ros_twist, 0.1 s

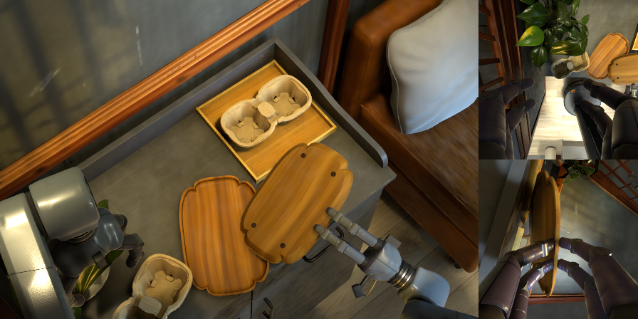R 545 -69 888, 90 32 29, -39 30 87, 1, tips 22 -11 176, 22 9 176, -22 5 175, -22 -15 176. L 635 396 1195, 0 0 -100, 0 -100 0, 86, tips 22 53 176, 22 -52 176, -22 -52 176, -22 52 176. Camera 136 494 2431, 37 -29 -88, -62 -78 0

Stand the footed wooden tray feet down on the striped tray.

right_twist: {linear: {x: 0.094, y: 0.023, z: 0.076}, angular: {x: -0.62, y: 0.01, z: 0.26}}
right_gripper: {position: 0.000}
right_thumb: {thumb_x: 0.000, thumb_y: 0.013, thumb_z: -0.004}
right_index: {index_x: 0.000, index_y: -0.015, index_z: -0.010}
right_middle: {middle_x: 0.000, middle_y: -0.010, middle_z: -0.003}
right_ring: {ring_x: 0.000, ring_y: 0.013, ring_z: -0.009}
left_twist: {linear: {x: 0.000, y: 0.000, z: 0.000}, angular: {x: 0.00, y: 0.00, z: 0.00}}
left_gripper: {position: 0.086}
left_thumb: {thumb_x: 0.000, thumb_y: 0.000, thumb_z: 0.000}
left_index: {index_x: 0.000, index_y: 0.000, index_z: 0.000}
left_middle: {middle_x: 0.000, middle_y: 0.000, middle_z: 0.000}
left_ring: {ring_x: 0.000, ring_y: 0.000, ring_z: 0.000}
